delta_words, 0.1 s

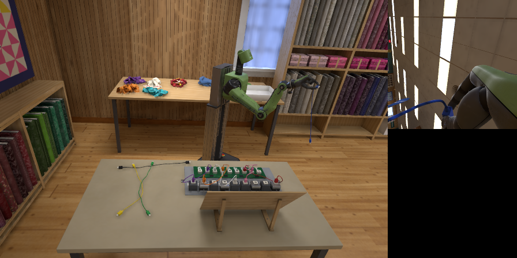R 872 453 1561, 56 12 -82, 56 -78 27, 6, tips 17 31 124, 17 59 126, 7 45 63, -10 43 56. Base. Camera 1801, 3 47 88, 100 -6 0

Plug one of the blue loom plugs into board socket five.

R right 0 tipaway 0 close 6t502513496i502488496m500500500r500499500 B499500535
